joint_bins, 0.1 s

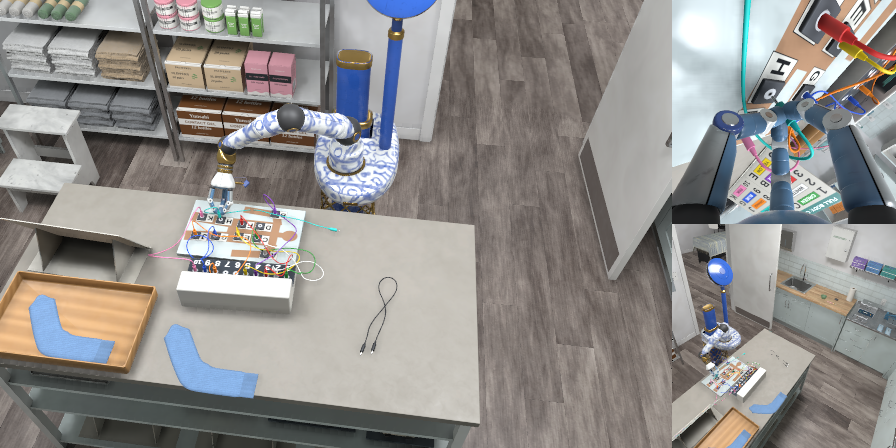R joints 36 48 -46 105 93 68 -132, 387 -444 63, 69 -5 -72, 72 2 69, 1, tips 0 -5 142, 9 1 144, -10 0 144. Torso joints 525. Base. Camera 1849 149 1796, -64 -7 -76, -12 99 1

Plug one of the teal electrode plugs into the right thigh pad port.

128 128 128 128 128 128 128 30 128 128 128 128 128 128 128 128 128 128 128 128 128
